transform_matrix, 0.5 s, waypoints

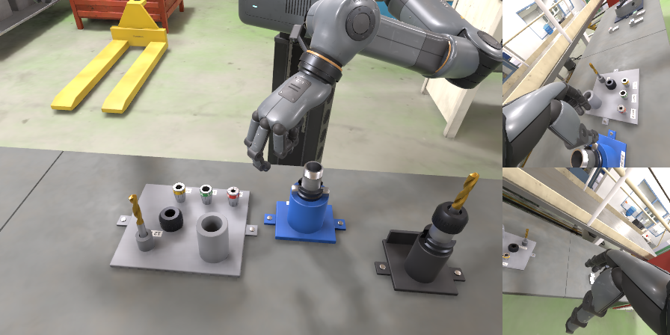R 561 -230 343, 0 0 -100, 100 0 0, 96, tips 17 -13 122, 29 106 124, 6 107 125, -18 107 121. L 593 223 160, 0 0 -100, -93 36 0, 42, tips 17 -17 124, 26 -75 125, 6 -75 124, -13 -41 61. Base. Camera 1011 412 519, -66 -37 -65, -50 87 2
right matrix: 0.000 1.000 -0.001 0.561 1.000 0.000 -0.001 -0.230 -0.001 -0.001 -1.000 0.343; gripper: 0.096; thumb: 0.017 -0.013 0.122; index: 0.029 0.106 0.124; middle: 0.006 0.107 0.125; ring: -0.018 0.107 0.121
left matrix: -0.360 -0.933 0.000 0.593 -0.933 0.360 -0.005 0.223 0.004 -0.002 -1.000 0.160; gripper: 0.042; thumb: 0.017 -0.017 0.124; index: 0.026 -0.075 0.125; middle: 0.006 -0.075 0.124; ring: -0.013 -0.041 0.061
base: 0.000 0.000 0.000

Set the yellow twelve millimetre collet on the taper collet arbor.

right matrix: 0.000 1.000 -0.001 0.560 1.000 0.000 0.000 -0.231 0.000 -0.001 -1.000 0.343
left matrix: -0.485 -0.874 0.002 0.648 -0.874 0.485 -0.005 0.053 0.004 -0.004 -1.000 0.079; thumb: 0.016 -0.017 0.124; index: 0.026 -0.076 0.125; middle: 0.006 -0.076 0.124; ring: -0.013 -0.041 0.066
